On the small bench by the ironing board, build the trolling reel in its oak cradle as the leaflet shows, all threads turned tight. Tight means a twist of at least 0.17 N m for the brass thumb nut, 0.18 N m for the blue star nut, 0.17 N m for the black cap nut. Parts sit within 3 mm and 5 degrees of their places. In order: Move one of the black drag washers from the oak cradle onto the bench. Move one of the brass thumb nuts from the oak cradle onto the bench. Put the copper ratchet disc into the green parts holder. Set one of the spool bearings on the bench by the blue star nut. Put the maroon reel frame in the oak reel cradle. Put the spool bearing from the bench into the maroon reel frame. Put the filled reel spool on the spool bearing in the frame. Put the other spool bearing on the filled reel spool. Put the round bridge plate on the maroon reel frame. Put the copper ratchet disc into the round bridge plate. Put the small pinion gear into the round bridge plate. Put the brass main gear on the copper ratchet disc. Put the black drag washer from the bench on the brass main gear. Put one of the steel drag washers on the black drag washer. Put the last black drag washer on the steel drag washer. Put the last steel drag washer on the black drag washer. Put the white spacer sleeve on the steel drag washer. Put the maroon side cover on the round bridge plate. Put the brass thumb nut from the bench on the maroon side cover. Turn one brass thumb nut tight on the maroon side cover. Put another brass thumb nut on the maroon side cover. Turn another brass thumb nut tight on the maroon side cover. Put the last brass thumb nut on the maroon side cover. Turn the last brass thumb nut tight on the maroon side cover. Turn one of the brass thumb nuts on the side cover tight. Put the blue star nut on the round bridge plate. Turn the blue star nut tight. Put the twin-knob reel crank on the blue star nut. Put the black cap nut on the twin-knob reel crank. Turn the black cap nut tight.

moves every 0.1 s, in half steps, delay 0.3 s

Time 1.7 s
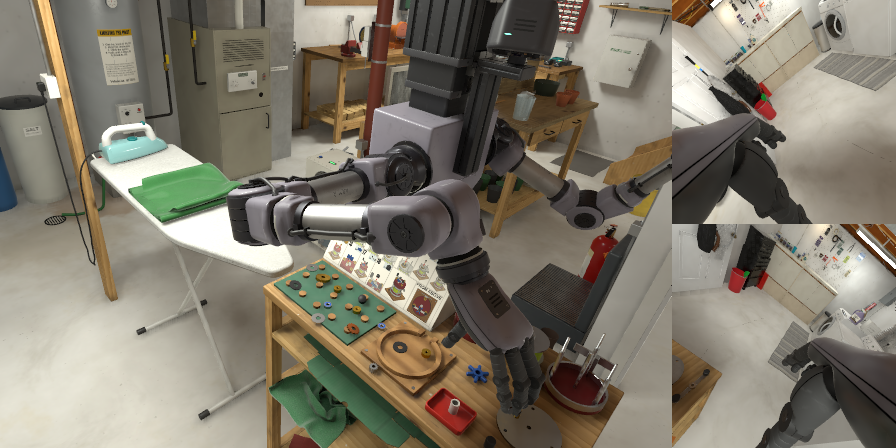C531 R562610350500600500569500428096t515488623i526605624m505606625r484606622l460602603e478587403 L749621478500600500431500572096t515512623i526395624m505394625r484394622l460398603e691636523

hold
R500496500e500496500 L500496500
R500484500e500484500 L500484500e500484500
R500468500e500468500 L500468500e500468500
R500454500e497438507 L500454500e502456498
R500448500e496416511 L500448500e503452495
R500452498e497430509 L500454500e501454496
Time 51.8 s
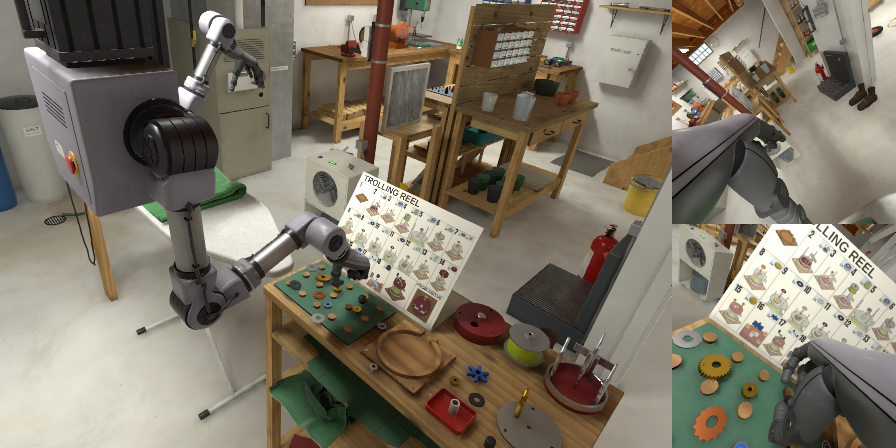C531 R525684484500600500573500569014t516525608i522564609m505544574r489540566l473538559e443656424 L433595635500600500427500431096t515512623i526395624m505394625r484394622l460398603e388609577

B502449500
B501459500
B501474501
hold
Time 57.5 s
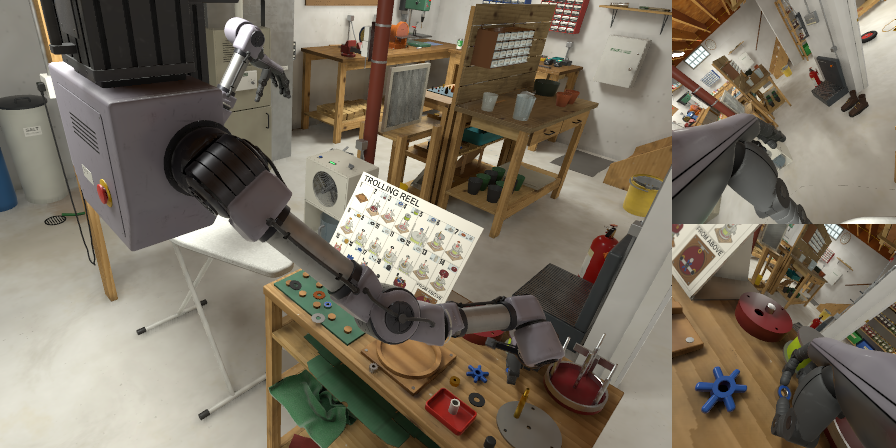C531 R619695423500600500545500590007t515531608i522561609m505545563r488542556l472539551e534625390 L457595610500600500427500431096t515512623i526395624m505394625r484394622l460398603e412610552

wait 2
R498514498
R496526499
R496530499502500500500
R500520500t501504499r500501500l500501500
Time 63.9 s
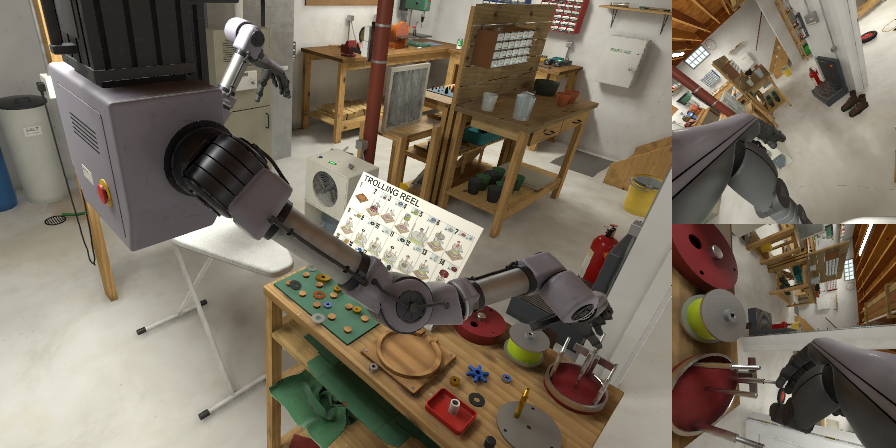C531 R653660419564575482528500596021t515529624i522564625m505565625r489540566l473538559e538619391 L457595610500600500427500431096t515512623i526395624m505394625r484394622l460398603e412610552

Rt500500501i500501500m500500501r500499500l500500499
Ri500501500m500500501r500499500l500499500
Rt500498501m500501501r500500501l500500501
hold
hold
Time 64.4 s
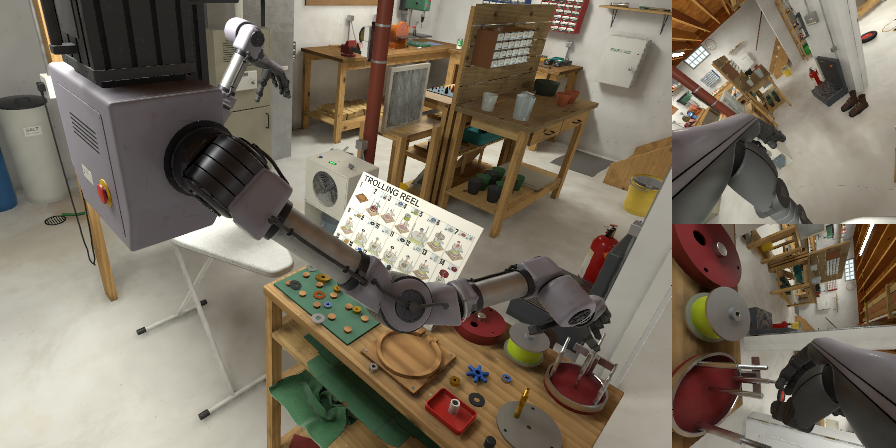C531 R653662419564575481528500596016t515532624i522562625m505563625r489540565l473538559e538619392 L457595610500600500427500431096t515512623i526395624m505394625r484394622l460398603e412610552

R500516498500500498500
R502534498
R500546500
R502544500
R500536500
R500524500
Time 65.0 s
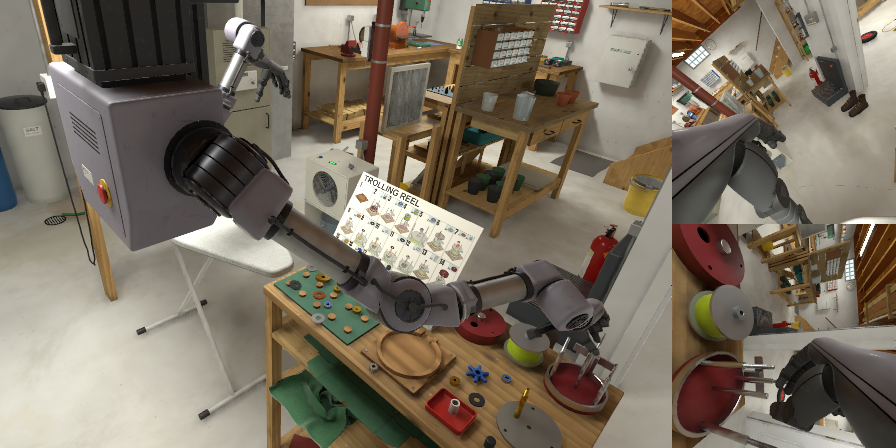C531 R653665418564574481528500596018t515530625i522563625m505563626r489540566l473538560e538619392 L457595610500600500427500431096t515512623i526395624m505394625r484394622l460398603e412610552

R500512502
hold
hold
Rt500503500i500499501m500497500
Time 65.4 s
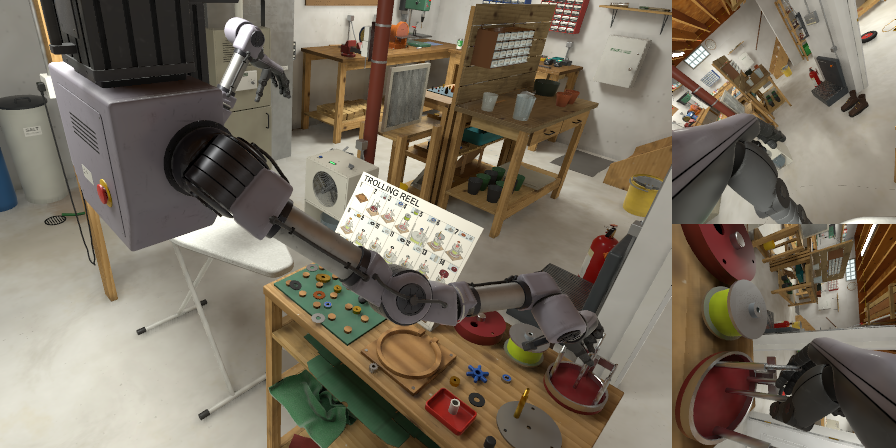C531 R654673419565574481528500596018t515530625i522563625m505563626r489540566l473538560e539618396 L457595610500600500427500431096t515512623i526395624m505394625r484394622l460398603e412610552

Rt500507500i500496501m500494500
Ri500495500
Rt500506499i499493499m500494499
Rt500501499i499493499m500494499
R500500500m500494500
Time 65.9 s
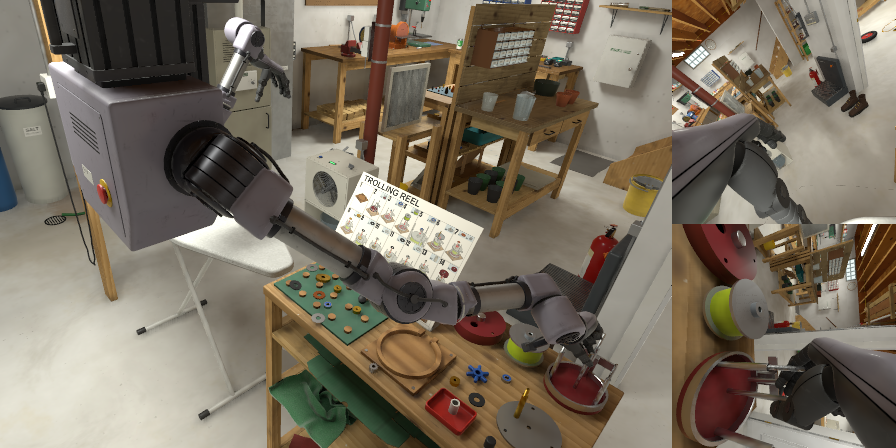C531 R654673419565574481528500596014t515533625i522563626m505561626r489540566l473538560e539618396 L457595610500600500427500431096t515512623i526395624m505394625r484394622l460398603e412610552

Ri500495500m500499500
Rt500505499i500499500m500498499
Rt502515495i500495497m500494496r500500497l500500498
Rt502520493i499493496m500491495
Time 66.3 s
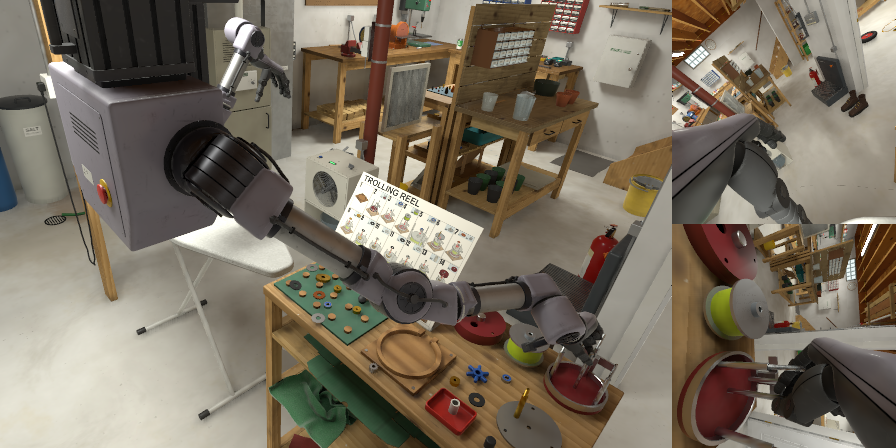C531 R654673419565574481528500596004t515536624i521554625m505555626r489540566l473538560e539618396 L457595610500600500427500431096t515512623i526395624m505394625r484394622l460398603e412610552

Rt502521492i499492496m500490494r500500497l500500497
Rm500489494r500500497
Rt502520492m500488494r500500497l500500498
Rm500487493r500500497l500500498
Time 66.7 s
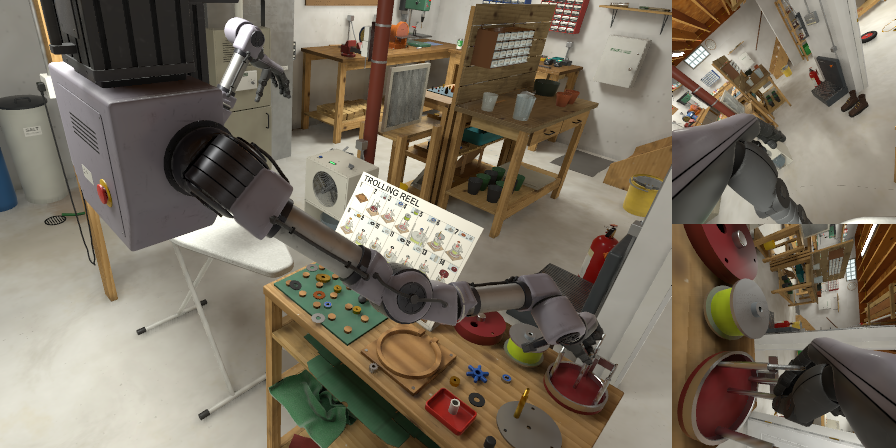C531 R654673418564574481528500596000t515538624i521551624m505554625r489540564l473538558e539618396 L457595610500600500427500431096t515512623i526395624m505394625r484394622l460398603e412610552

Rt502521491i499493497r500500497l500500498
Rm500486492l500500498
Rt502522490r500501497l500501498
R500490500i499492497m500485492l500501498
R500470500t503523490l500501498
